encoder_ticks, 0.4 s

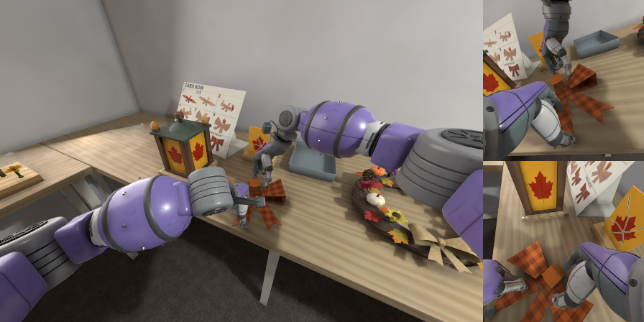R joints 125 24 -95 61 106 -71 17, 612 -64 46, -50 10 -86, 80 42 -42, 32, tips 15 14 124, 15 79 125, 6 44 74, -10 40 66. L joints 93 30 -68 119 36 -85 75, 504 -13 16, -2 -21 -98, -99 11 0, 32, tips 15 -14 125, 15 -80 125, 6 -44 74, -10 -40 66. Torso joints 304. Base. Camera 206 0 403, 83 0 -56, 0 -100 0
3468,2316,970,2738,3253,1239,2236,32,15,14,124,15,79,125,6,44,74,-10,40,66,3107,2388,1272,3401,2457,1083,2900,32,15,-14,125,15,-80,125,6,-44,74,-10,-40,66,304,0,0,2048

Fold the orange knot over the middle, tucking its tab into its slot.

3488,2446,940,3016,3127,1401,2304,31,15,14,125,15,77,125,6,44,74,-10,40,67,3096,2389,1263,3396,2442,1093,2901,28,14,-16,124,16,-77,125,6,-44,75,-10,-40,66,307,0,0,2048
